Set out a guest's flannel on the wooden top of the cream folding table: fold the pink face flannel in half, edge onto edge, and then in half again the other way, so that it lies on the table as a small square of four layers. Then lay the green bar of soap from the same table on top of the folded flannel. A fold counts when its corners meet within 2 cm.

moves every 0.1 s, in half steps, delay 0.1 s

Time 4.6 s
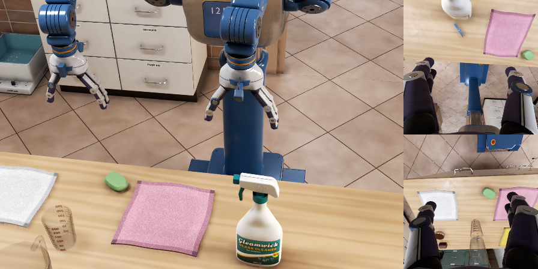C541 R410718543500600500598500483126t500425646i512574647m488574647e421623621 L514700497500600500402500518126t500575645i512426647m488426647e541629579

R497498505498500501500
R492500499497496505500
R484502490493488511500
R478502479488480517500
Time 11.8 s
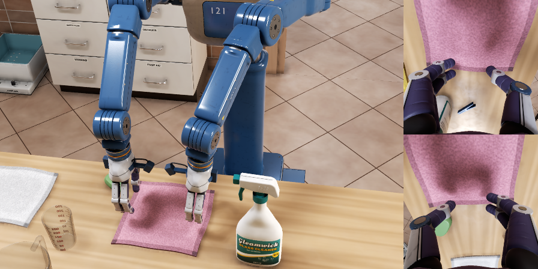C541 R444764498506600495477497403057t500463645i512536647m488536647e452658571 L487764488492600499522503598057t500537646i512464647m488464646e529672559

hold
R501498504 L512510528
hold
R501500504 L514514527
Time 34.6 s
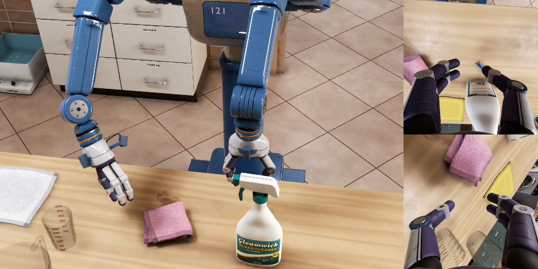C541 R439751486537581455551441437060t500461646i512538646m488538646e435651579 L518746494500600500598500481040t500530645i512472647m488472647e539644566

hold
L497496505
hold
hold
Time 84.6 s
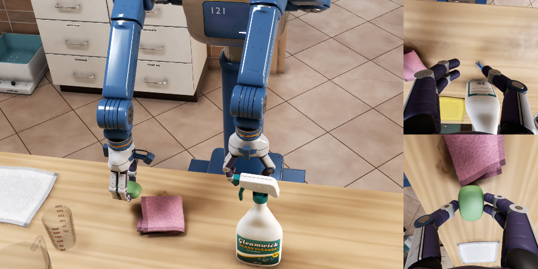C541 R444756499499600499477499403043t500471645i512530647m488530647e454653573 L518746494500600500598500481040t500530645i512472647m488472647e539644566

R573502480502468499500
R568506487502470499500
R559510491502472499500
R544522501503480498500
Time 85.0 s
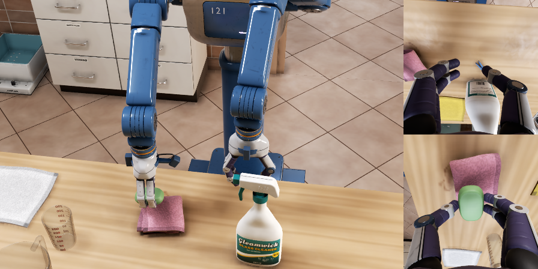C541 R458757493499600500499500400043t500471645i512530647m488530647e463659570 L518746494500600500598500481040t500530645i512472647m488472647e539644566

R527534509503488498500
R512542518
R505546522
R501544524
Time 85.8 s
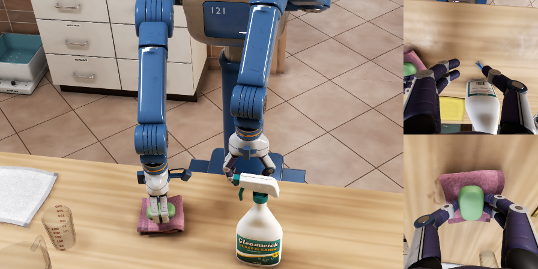C541 R463767490500600499506499400042t500471645i512530647m488530647e465670567 L518746494500600500598500481040t500530645i512472647m488472647e539644566

hold
hold
R502510529507500499500t500505499i500497499m500496499
R502508529t500495500i500505500m500505500
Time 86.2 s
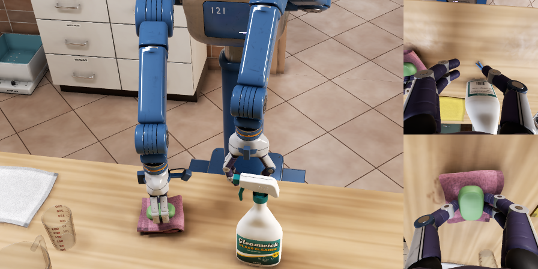C541 R463767490500600499507499400042t500471645i512530647m488530647e465669567 L518746494500600500598500481040t500530645i512472647m488472647e539644566

R501506530t500488500i500510500m500510500
Rt500487500i500511500m500511500
R501506530i500508500
R502506529t500496500m500504500
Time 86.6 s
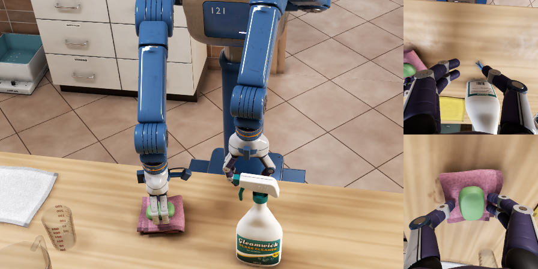C541 R463767490500600500507500400062t500460645i512539647m488539647e465669567 L518746494500600500598500481040t500530645i512472647m488472647e539644566

R502506529i500501500
R502508529
R502508529
R502506529
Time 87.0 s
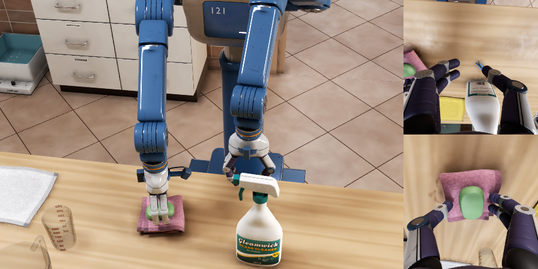C541 R463766490500600500507500400066t500458645i512541647m488541647e465669567 L518746494500600500598500481040t500530645i512472647m488472647e539644566

R501506530504500499500
R501502530
R502496529
R501474527
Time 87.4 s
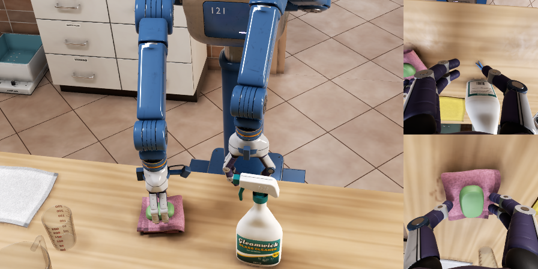C541 R463764490500600499507499400066t500458645i512541647m488541647e465667568 L518746494500600500598500481040t500530645i512472647m488472647e539644566

R500456528504498499500
R486442534503494500500
R471444544503490500500
R446450561503482500500
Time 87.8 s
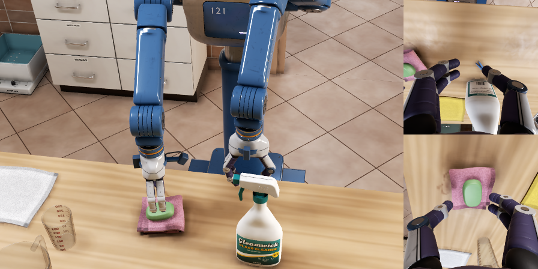C541 R461753492500600498510498400066t500458645i512541647m488541647e466660570 L518746494500600500598500481040t500530645i512472647m488472647e539644566

R428464577503478500500
R421470581503476500500
R425470572503476500500
R439472556503480500500
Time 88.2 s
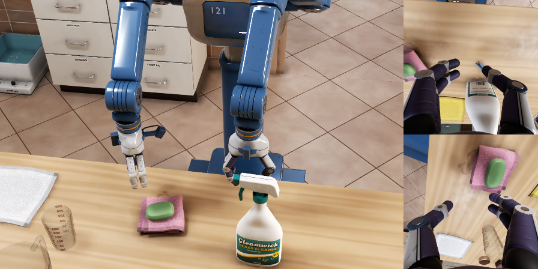C541 R447746505500600499524499403066t500458645i512541647m488541647e459644578 L518746494500600500598500481040t500530645i512472647m488472647e539644565

R458480541501486502500
R479490522
hold
hold
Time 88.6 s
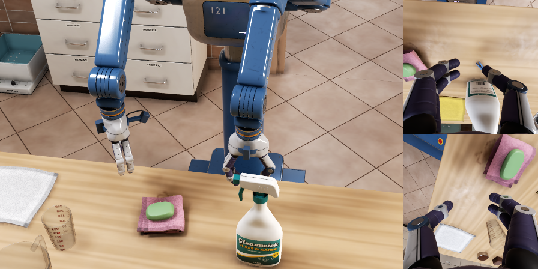C541 R439743512500600500532500405066t500458645i512541647m488541647e453637583 L518746494500600500598500481040t500530645i512472647m488472647e539644566

hold
R502500499502508499500t500506500i500494500m500494500
R503502495500516497500t500512500i500488500m500488500
R504504489500526497500t500512500i500488500m500488500
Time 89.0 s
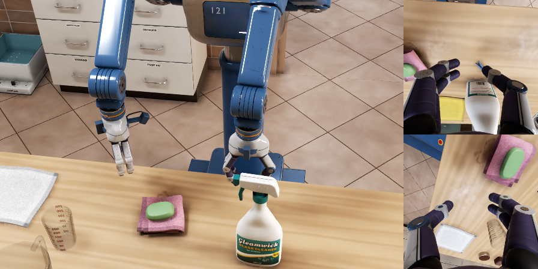C541 R439743511500600501529501404062t500460645i512539647m488539647e452638583 L518746494500600500598500481040t500530645i512472647m488472647e539644566

R504506486502532496500t500512500i500488500m500488500
R505506483501534494500t500512500i500488500m500488500
R505508483501536494500t500503500i500499500m500499500
R505506483501538494500t500504499i500496499m500496499
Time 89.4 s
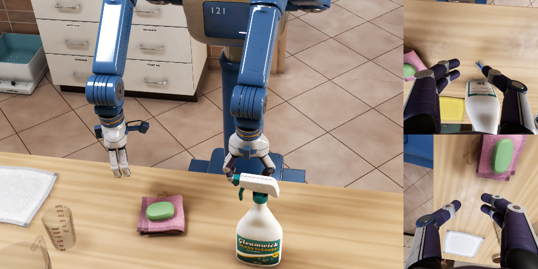C541 R440744507503600501507501400033t500475645i512525647m488525647e452642580 L518746494500600500598500481040t500530645i512472647m488472647e539644566

R506508485502538496500t500505500i500495500m500495500
R504508486502536496500t500505500i500495500m500495500
R505508483501536494500i500496500m500496500
R505508483501536494500t500502500
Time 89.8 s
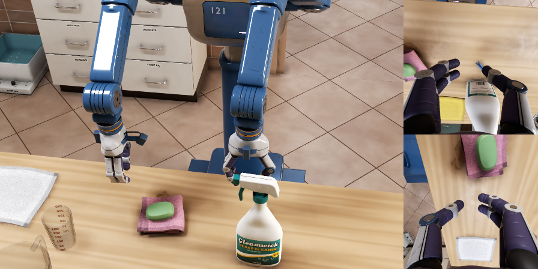C541 R441746503507600502481503402025t500479645i512521647m488521647e451646577 L518746494500600500598500481040t500530645i512472647m488472647e539644566

R505506483501538494500t500505499i500496499m500495499
R506508488502536496500t500502500i500499500m500498500
R505510491503536495500t500505498i500496499m500496499
R507512492503536495500t500498501i500500501m500501501
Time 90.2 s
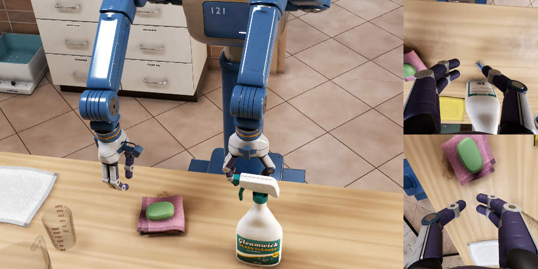C541 R442748499511599501456506410019t500483645i512519646m488518646e450651575 L518746494500600500598500481040t500530645i512472647m488472647e539644566

R507512492502538493500
R508514494503538495500
R508516497503538495500
R510518500505536496500t500499500
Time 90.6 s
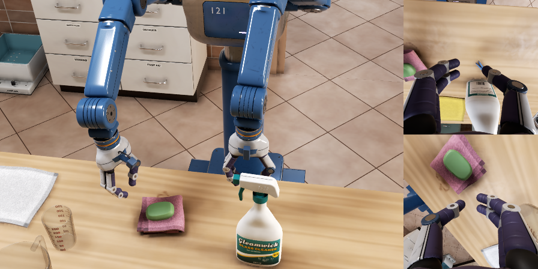C541 R443751494515599499434509425021t500481646i512519647m488518647e449656573 L518746494500600500598500481040t500530645i512472647m488472647e539644566

R510520503506536495500
R512522506506536495500
R512526508505538493500
R512528511506536495500
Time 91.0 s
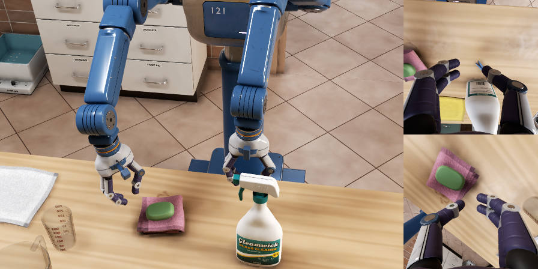C541 R444753490517598496417512445021t500480646i512519647m488519647e448661571 L518746494500600500598500481040t500530645i512472647m488472647e539644566

R511528514508536494500
R514528514508536494500
R515530516508538494500
R515532519509536495500
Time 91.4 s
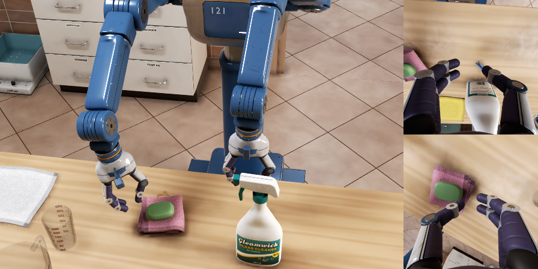C541 R445756487519598493406516469021t500480646i512519647m488519647e448665570 L518746494500600500598500481040t500530645i512472647m488472647e539644566

R515534522509536495500
R517536522508538494500
R517538525508536494500
R516536526509532495500
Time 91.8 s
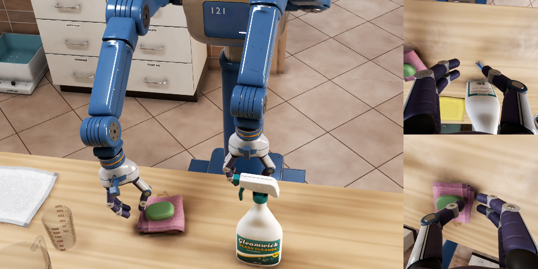C541 R447760484520597489402519495021t500480646i512519647m488519647e449668569 L518746494500600500598500481040t500530645i512472647m488472647e539644566

R514534524509526495500
R514536527508520497500
R513542533508516497500
R515548534508510497500
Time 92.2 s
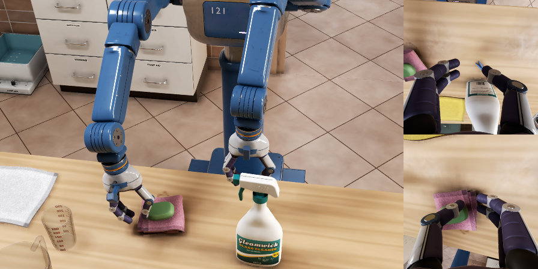C541 R449763482520597487403521512021t500480646i512519647m488519647e450671568 L518746494500600500598500481040t500530645i512472647m488472647e539644566

R513552536509506498500
R510544538
hold
hold
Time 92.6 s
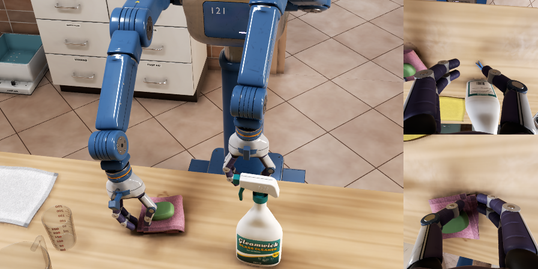C541 R450769482519597486404522516021t500480646i512519647m488519647e450675567 L518746494500600500598500481040t500530645i512472647m488472647e539644566

hold
hold
hold
hold
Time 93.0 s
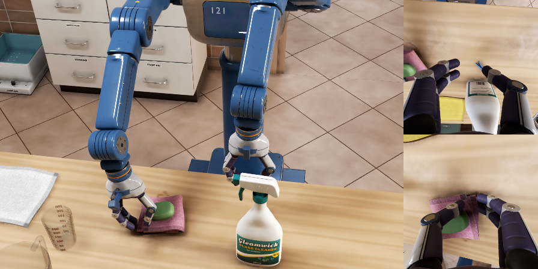C541 R450768481519597486404522515021t500480646i512519647m488519647e450675567 L518746494500600500598500481040t500530645i512472647m488472647e539644566

R508522545
hold
hold
hold
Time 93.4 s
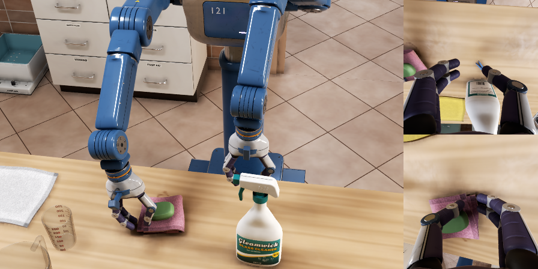C541 R450768482519597486404522515021t500480646i512519647m488519647e450675567 L518746494500600500598500481040t500530645i512472647m488472647e539644566

R506532543
R505540545508500501500
R505540545
R508534542
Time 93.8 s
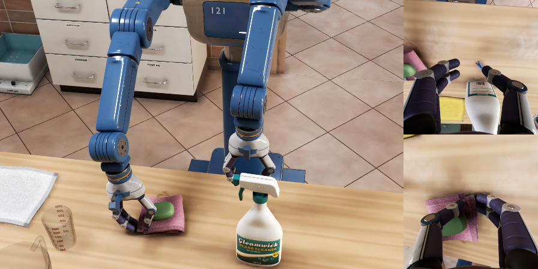C541 R449771482518597486403521516022t500480646i512519647m488519647e450676567 L518746494500600500598500481040t500530645i512472647m488472647e539644566

R509530544
hold
hold
hold
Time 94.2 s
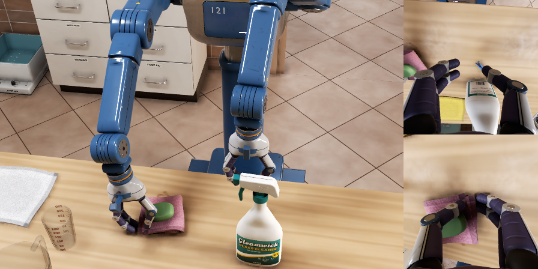C541 R449772482518597485403520516021t500480646i512519647m488519647e450677567 L518746494500600500598500481040t500530645i512472647m488472647e539644566

R507524541507500487500t500505500i500494500m500494500
R507522541506500475500
R508522542505500478500t500505500
R511522543508500494500t500502499i500497499m500497499
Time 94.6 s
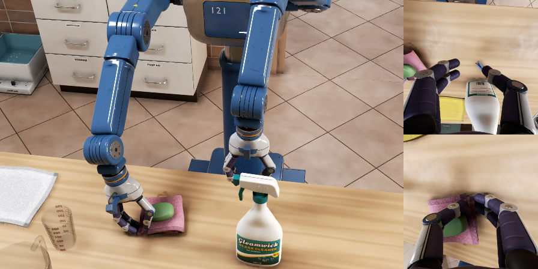C541 R449772481527595484406530515014t500483646i512514647m488515647e448678567 L519746494500600500598500481040t500530645i512472647m488472647e539644566

R518520542511500514500t500506498i500495498m500494498
R521518542514500530500t500510496i500492497m500492497
R518518545514498537500m500491497
R513522546515498539500
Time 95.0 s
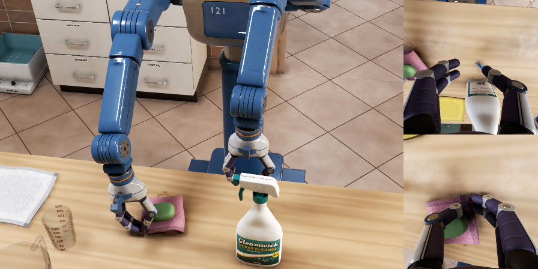C541 R451771481515598485403517516003t500490644i512509645m488511646e451677566 L518746494500600500598500481040t500530645i512472647m488472647e539644566

R509522544515500539500t500503499
R508520545517500538500t500500501i500499500m500499500
R506520546515500529500t500493503i500506502m500506502
R504522547512500516500t500492504
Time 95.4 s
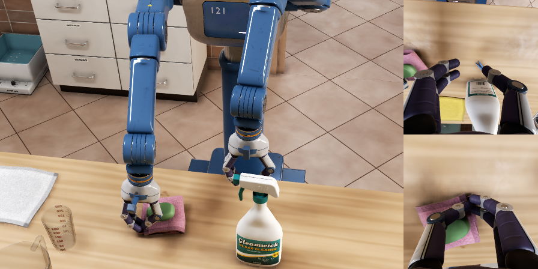C541 R451771481488599490402490515000t500493643i512506644m488506645e460678566 L518746494500600500598500481040t500530645i512472647m488472647e539644566

R503522549511500507500t500491504
Rt500493503
hold
hold
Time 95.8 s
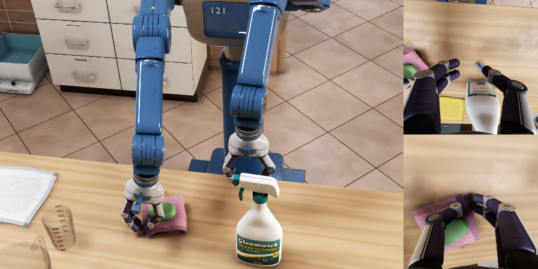C541 R451770481483598491402485516008t500486646i512512646m488512646e463680565 L518746494500600500598500481040t500530645i512472647m488472647e539644566

R503522549507500499500
hold
R500512548
R496502547
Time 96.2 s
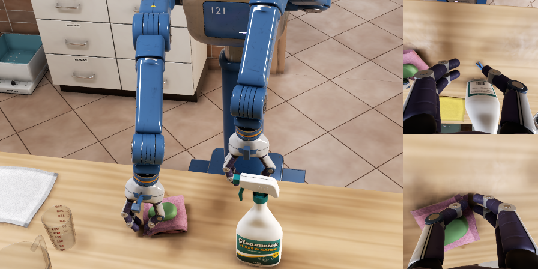C541 R451770481484598490402485516009t500485646i512512646m488512646e463679566 L518746494500600500598500481040t500530645i512472647m488472647e539644566

R493494546508500497500t500498500
R492496547505500491500t500501499
R489496547503498485500t500503499
R485498545501500479500t500503499
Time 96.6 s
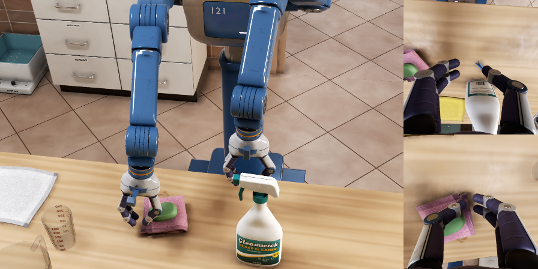C541 R450765481487598488402489516011t500484646i512512646m488512646e462673566 L518746494500600500598500481040t500530645i512472647m488472647e539644566

R480496542499500473500
R480498539499500473500
R479496535498500471500t500501500
R482494532499500473500
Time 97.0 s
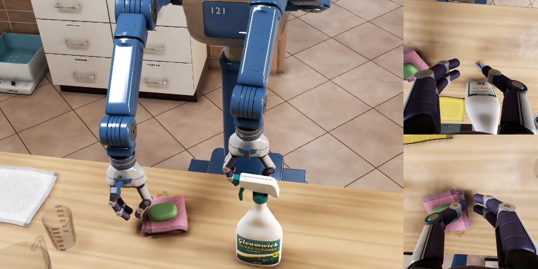C541 R446761484505599484402507516009t500486646i512512646m488512646e455664569 L518746494500600500598500481040t500530645i512472647m488472647e539644566

R485492530499500476500
R491496527499500480500
R496502524
hold
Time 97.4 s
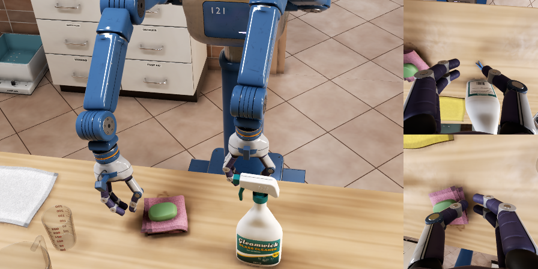C541 R443759486520596480404523515008t500487646i512512646m488512646e447661571 L518746494500600500598500481040t500530645i512472647m488472647e539644566

hold
R505506516502500499500
hold
hold
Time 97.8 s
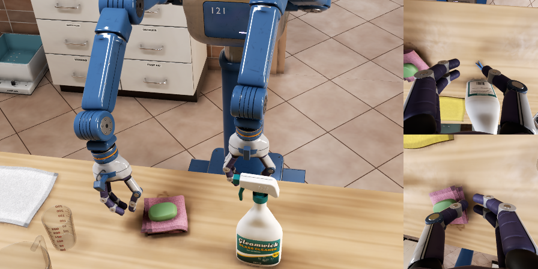C541 R442759486520596480404524515008t500487646i512512646m488512646e446661571 L518746494500600500598500481040t500530645i512472647m488472647e539644566

R506504518503492500500t500496500i500504500m500504500
R511504520504482502500t500485500i500516500m500516500
R515504522504476502500t500474500i500523501m500523501
R516506523502472503500t500477500i500523500m500523500
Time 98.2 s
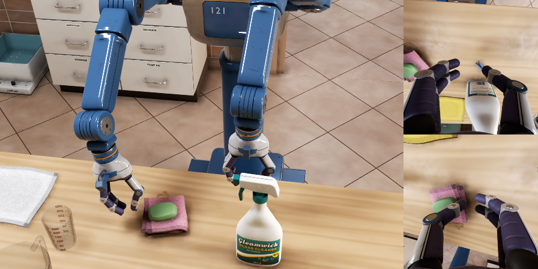C541 R443759486521596482403522508023t500479646i512519646m488519647e446662571 L518746494500600500598500481040t500530645i512472647m488472647e539644566

R517506525502470503500
R516508526505468503500
R517508528505468503500
R518510529505468503500
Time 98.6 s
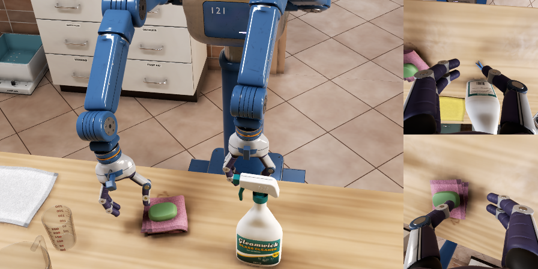C541 R445758486521597486403519487061t500460646i512538646m488538647e447663570 L518746494500600500598500481040t500530645i512472647m488472647e539644566

R519510531505468503500i500501500m500501500
R518512532507470502500
R516512533507470502500
R517514535507470502500
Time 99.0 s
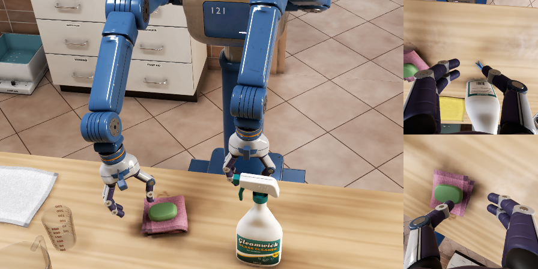C541 R448757487520598491407516466062t500460646i512539646m488539647e449664570 L518746494500600500598500481040t500530645i512472647m488472647e539644566

R519514536507470502500
R518516539507470502500
R518516539508468504500
R518518539510470503500
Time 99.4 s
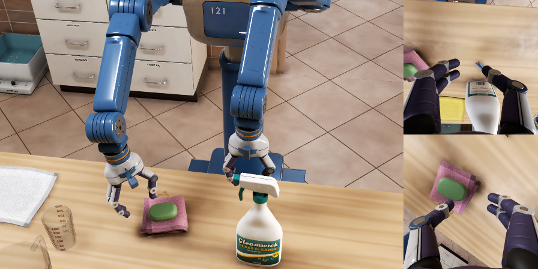C541 R450756487519598495416513447062t500460646i512539646m488539647e451665569 L518746494500600500598500481040t500530645i512472647m488472647e539644566

R518520542510468503500
R519522543508468501500
R519522543510470503500
R518522545510470503500
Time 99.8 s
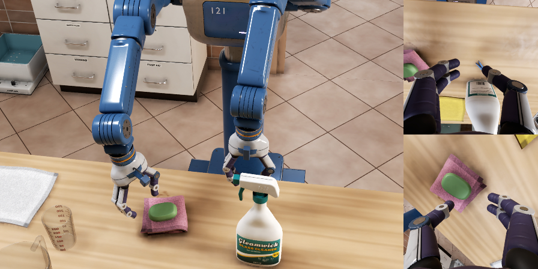C541 R453756487516599499430511429062t500460646i512539646m488539647e453667568 L518746494500600500598500481040t500530645i512472647m488472647e539644566

R517524548510470503500
R517524548510470503500
R519524546510470503500
R519524546510468503500
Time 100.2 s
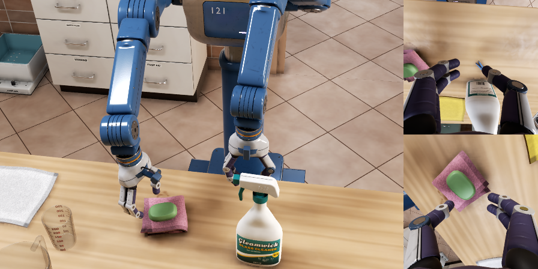C541 R455756488513599502447509416062t500460646i512539646m488539647e456669568 L518746494500600500598500481040t500530645i512472647m488472647e539644566

R517526548510470503500
R517526550510470503500
R517526550510470503500
R517526548511468504500
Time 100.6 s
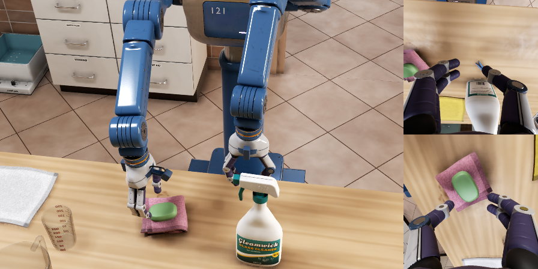C541 R458757488509600504466507406062t500460646i512539646m488539647e458670567 L518746494500600500598500481040t500530645i512472647m488472647e539644566

R517528548511468504500
R517528548510468503500
R516526549508470504500
R516524549508470504500
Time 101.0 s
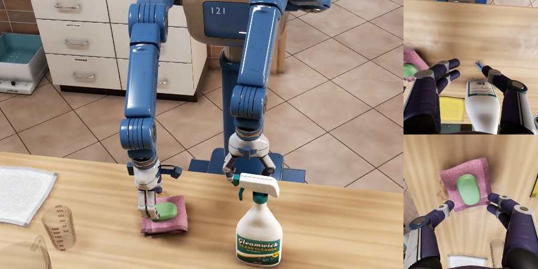C541 R461758488504600506488507401062t500460646i512539646m488539647e461672566 L518746494500600500598500481040t500530645i512472647m488472647e539644566

R516524549510470503500
R516524549510472503500
R512524547510476503500
R509522547510482503500
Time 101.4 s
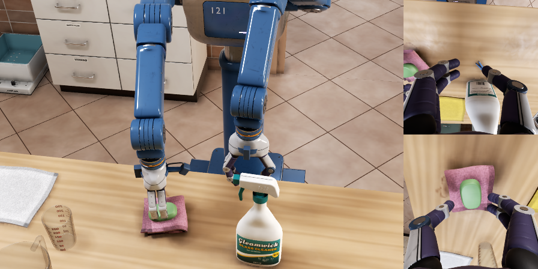C541 R463758489500600506508506401062t500460646i512539646m488539647e464673566 L518746494500600500598500481040t500530645i512472647m488472647e539644566

R504524547508490501500
hold
hold
hold
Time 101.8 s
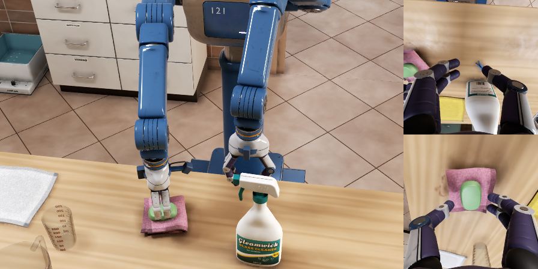C541 R464759489499600506514506401062t500460646i512539646m488539647e465672567 L518746494500600500598500481040t500530645i512472647m488472647e539644566

R502532547
R501546550
R501552550
R502548547
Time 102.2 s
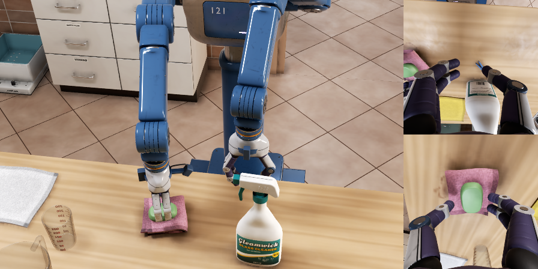C541 R464762490499600506514507401062t500460646i512539646m488539647e465673566 L518746494500600500598500481040t500530645i512472647m488472647e539644566

R502544544
R500540546
R500532546
hold
